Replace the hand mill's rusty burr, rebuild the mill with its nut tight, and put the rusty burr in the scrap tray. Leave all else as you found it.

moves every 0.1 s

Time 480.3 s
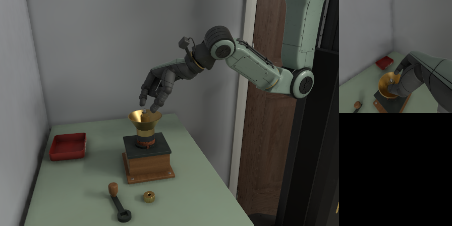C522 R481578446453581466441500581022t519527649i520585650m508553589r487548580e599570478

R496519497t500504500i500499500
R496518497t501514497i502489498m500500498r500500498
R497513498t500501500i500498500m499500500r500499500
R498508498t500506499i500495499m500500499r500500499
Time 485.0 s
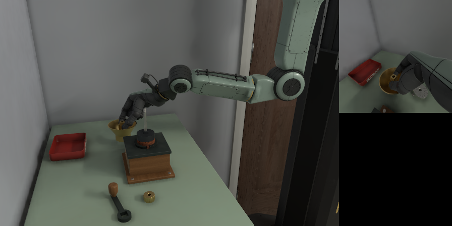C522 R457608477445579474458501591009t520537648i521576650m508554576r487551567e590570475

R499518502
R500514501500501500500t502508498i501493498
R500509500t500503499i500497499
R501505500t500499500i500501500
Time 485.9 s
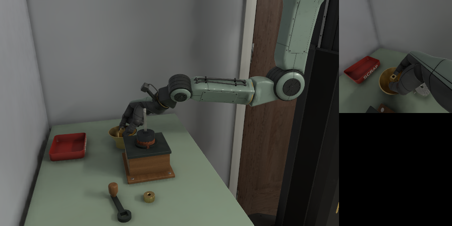C522 R457614477444579474459501591013t519534648i520579650m508554576r487551567e590570475

Rm500499507r500497507
R500500500m500501508r500498509
Rm500500504r500499507
R500499500m500500503r500500505
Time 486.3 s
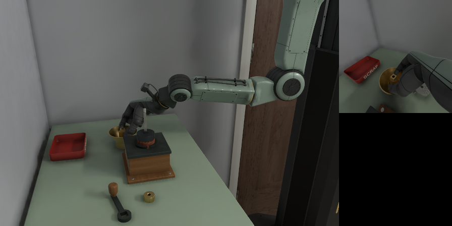C522 R457614477445579474459501591022t519528648i520585650m508553583r487549576e590570475

R501495500500497500500m500500503r500500503
R503489499500493500500t500498500i500502500
R507482497499488501500t500494500i500505500m500500503r500500501
R511476495499485501500t500491500i499508500m500500503
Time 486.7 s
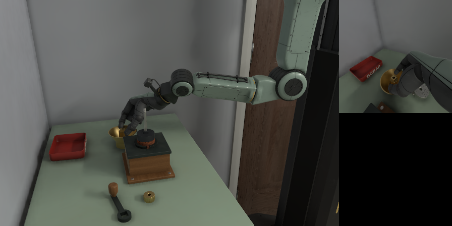C522 R458610476447579468449501586025t519526648i520587650m508553586r487549579e593570475

R514475493499483501500t500489500i499510500
R514475490499482501500t500489500i500510500m500500502
R514477487498482501500
R515479486498482501500
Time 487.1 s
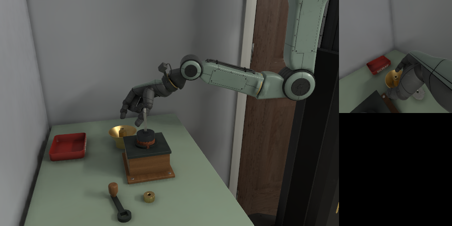C522 R465599471456577454429501570043t519514649i519598650m508553589r487549579e599570475

R516481485499481501500
R516482483499481501500
R516484481498482501500
R516487480498482501500
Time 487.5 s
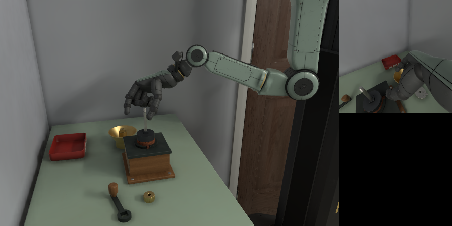C522 R473590463469576443412501548045t519512648i520599650m508553589r487549579e602570474

R515491478498482501500
R513496477498482501500
R509504478499484500500
R505511481499487500500
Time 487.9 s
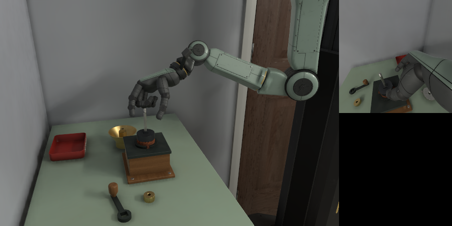C522 R479588453484575435403499524045t519512648i520599650m508553589r487549579e601570474

R501517483499492500500
R498520486t500503500i500498500
R498518488499499499500
R499515490t500507500i500494500m500499499r500500499
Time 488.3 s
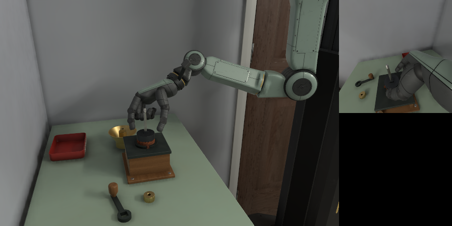C522 R479596447489574434401500516042t519514648i520598650m508553589r487549579e600570474

R499510494500500500500t500503500i500498500m500499500r500500501
R500506497t500504500i500496500r500499500
Rt500499500i500501500m500500501r500500501
R500500499
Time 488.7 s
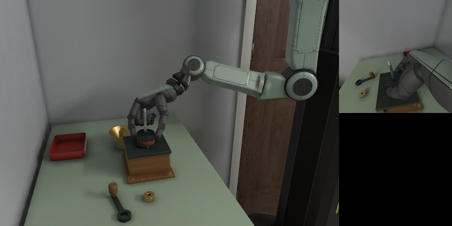C522 R479599445489574433401500516036t519518649i520594650m508552589r487548580e601570474

hold
hold
Rt500502500i500498500
Rt500505500i500495500
hold
